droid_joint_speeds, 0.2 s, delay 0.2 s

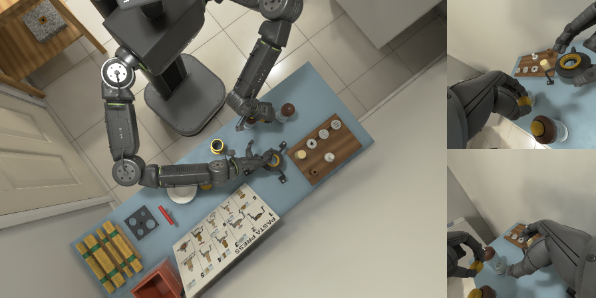R joints 71 49 -79 94 115 -28 29, 568 -64 223, -21 84 -51, 97 24 -1, 62, tips 13 2 104, 20 77 105, 5 77 105, -8 34 55, -18 33 50. L joints 121 6 -124 103 84 -77 130, 505 22 212, 1 0 -100, -80 -60 0, 16, tips 13 -24 104, 20 -52 105, 5 -54 105, -8 -34 48, -18 -34 44. Torso joints 691. Base. Camera 525 -231 1255, -5 7 -100, 75 66 0

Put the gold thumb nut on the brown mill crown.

[-0.31, -0.66, 0.15, -0.62, 0.13, -0.04, -0.49, 0.23, 0.000, 0.000, 0.000, 0.000, 0.000, 0.000, 0.000, 0.000, 0.000, 0.000, 0.000, 0.000, 0.000, 0.000, 0.000, -0.11, 0.09, -0.40, -0.33, 0.06, 0.15, 0.02, 0.99, 0.007, -0.042, -0.023, -0.003, 0.025, -0.009, -0.001, 0.022, -0.010, -0.002, -0.005, -0.005, 0.000, 0.000, 0.000, 0.001, 0.000, 0.000, 0.00]
